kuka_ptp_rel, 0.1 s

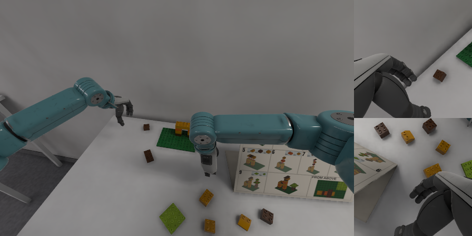R joints 86 22 -97 104 71 -94 -79, 455 -125 104, 65 -34 -68, -70 8 -71, 61, tips 15 8 124, 21 85 126, 4 85 125. L joints 71 44 -63 88 52 -65 32, 615 248 150, 0 1 -100, -99 16 0, 56, tips 15 -11 124, 21 -82 126, 4 -82 126. Torso joints 310. Base. Head 2 42. Camera 151 3 573, 74 3 -67, 4 -100 0

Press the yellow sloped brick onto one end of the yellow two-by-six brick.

R: PTP_REL {A1 0.60, A2 0.45, A3 -1.18, A4 0.95, A5 0.97, A6 0.34, A7 -2.14}
R: GRIP(61.8)
L: GRIP(57.0)
